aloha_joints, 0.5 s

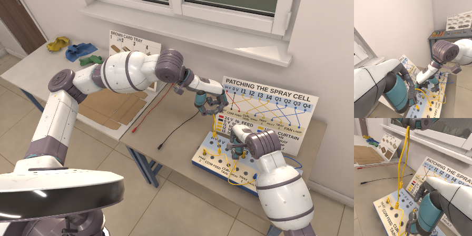R joints 65 41 -33 118 60 -79 25, 666 -108 185, -13 21 -97, 87 50 -1, 19, tips 24 30 133, 25 86 135, 8 54 93. L joints 115 42 -73 113 85 -66 35, 661 -23 374, -16 -18 -97, -74 67 0, 0, tips 24 -50 134, 28 -65 136, 8 -55 85. Torso joints 422. Base. Camera 165 -299 1084, 46 43 -78, 54 -83 -14
[2.012, 0.727, -1.277, 1.976, 1.492, -1.150, 0.608, 0.00, 0.024, -0.050, 0.134, 0.028, -0.065, 0.136, 0.008, -0.055, 0.085, 1.143, 0.721, -0.578, 2.058, 1.046, -1.385, 0.432, 0.16, 0.024, 0.030, 0.133, 0.025, 0.086, 0.135, 0.008, 0.054, 0.093, 0.422, 0.000, 0.000, 0.000]

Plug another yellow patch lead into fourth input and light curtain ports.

[2.012, 0.727, -1.277, 1.975, 1.492, -1.151, 0.609, 0.00, 0.024, -0.054, 0.132, 0.029, -0.062, 0.134, 0.008, -0.055, 0.085, 1.143, 0.721, -0.578, 2.058, 1.047, -1.385, 0.431, 0.16, 0.024, 0.030, 0.133, 0.025, 0.086, 0.135, 0.009, 0.054, 0.093, 0.422, 0.000, 0.000, 0.000]
